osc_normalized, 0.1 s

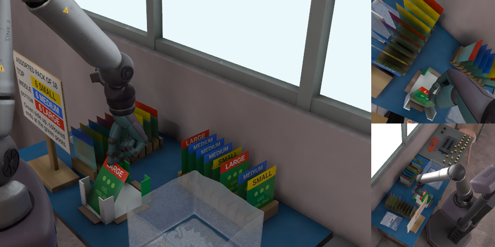R 345 165 110, -54 -13 -83, 82 13 -56, 0, tips 16 40 124, 16 55 125, 6 45 64, -10 42 58, -22 42 52. Base. Camera 51 -711 707, 43 77 -48, 87 -49 1

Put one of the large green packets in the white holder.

[0.015, 0.004, -0.031, -0.011, -0.030, 0.022, 1.00, 0.000, -0.016, 0.003, 0.000, 0.013, 0.003, 0.000, 0.000, 0.000, 0.000, 0.000, 0.000, 0.000, 0.000, 0.000, 0.000, 0.000, 0.000]
